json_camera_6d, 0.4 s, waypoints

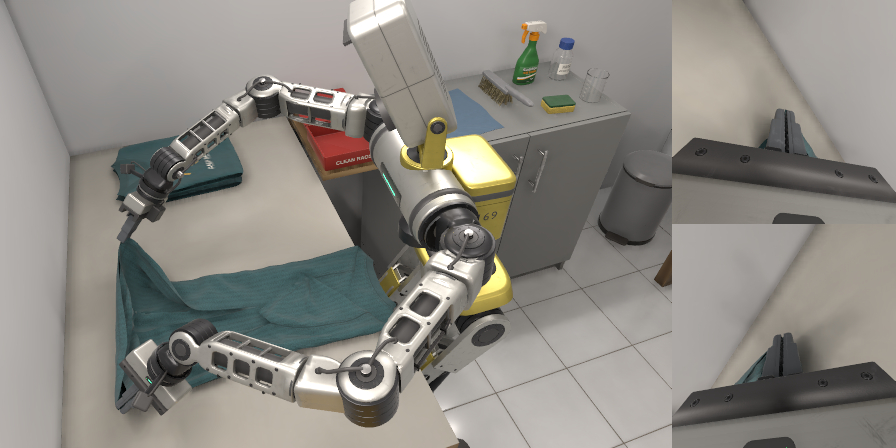R -493 28 1237, -58 77 27, 16 -22 96, 2. L -367 314 927, -68 61 41, -65 -76 4, 2. Base. Camera 1748, -1 -73 -68
{"right": {"position": [-0.493, 0.028, 1.237], "rotation": [-0.802, -0.598, -0.004, 0.157, -0.217, 0.963], "gripper": 0.002}, "left": {"position": [-0.367, 0.314, 0.927], "rotation": [-0.333, 0.237, -0.912, -0.652, -0.757, 0.041], "gripper": 0.002}, "base": [0.000, 0.000, 0.000]}

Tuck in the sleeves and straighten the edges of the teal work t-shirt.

{"right": {"position": [-0.493, 0.028, 1.237], "rotation": [-0.801, -0.599, -0.004, 0.157, -0.217, 0.963], "gripper": 0.000}, "left": {"position": [-0.367, 0.314, 0.928], "rotation": [-0.333, 0.237, -0.913, -0.652, -0.757, 0.042], "gripper": 0.004}, "base": [0.000, 0.000, 0.000]}
